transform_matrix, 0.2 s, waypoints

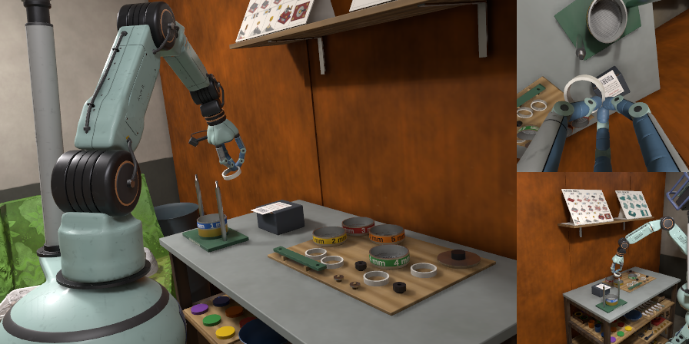R 463 410 243, 30 9 -95, 82 49 30, 0, tips 0 -10 146, 6 4 145, -6 4 145. Base. Camera -178 -878 498, 48 86 -19, 85 -50 -12
matrix: -0.494 0.816 0.299 0.463 0.866 0.492 0.088 0.410 -0.076 0.302 -0.950 0.243; gripper: 0.000; thumb: 0.000 -0.010 0.146; index: 0.006 0.004 0.145; middle: -0.006 0.004 0.145
base: 0.000 0.000 0.000

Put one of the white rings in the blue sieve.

matrix: -0.389 0.847 0.361 0.445 0.920 0.378 0.106 0.457 -0.046 0.373 -0.926 0.252; thumb: 0.000 0.002 0.139; index: -0.006 -0.006 0.136; middle: 0.005 -0.005 0.137
